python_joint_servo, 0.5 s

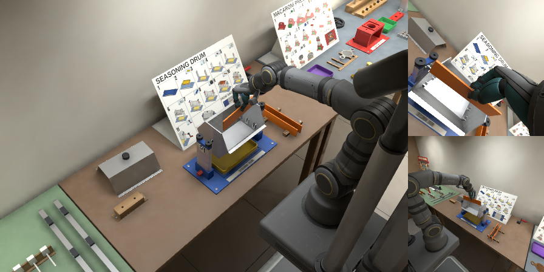R joints 15 -16 10 121 8 38 -9, 434 -1 263, 0 0 -100, 100 0 0, 0, tips 12 33 104, 21 43 106, 5 45 105. Torso joints 520. Base. Camera -169 741 1116, 50 -48 -72, -70 -72 -1
arm.servo_j([0.258, -0.282, 0.178, 2.117, 0.141, 0.666, -0.150])
arm.gripper.move(0.000)
arm.move_thumb(0.012, 0.033, 0.104)
arm.move_index(0.021, 0.043, 0.106)
arm.move_middle(0.005, 0.045, 0.105)
torso.move(0.520)
base.move(0.000, 0.000, 0.000)

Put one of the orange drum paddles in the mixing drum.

arm.servo_j([0.197, -0.274, 0.098, 2.148, 0.244, 0.604, -0.337])
arm.move_thumb(0.019, 0.065, 0.086)
arm.move_index(0.014, 0.025, 0.097)
arm.move_middle(0.004, 0.030, 0.096)
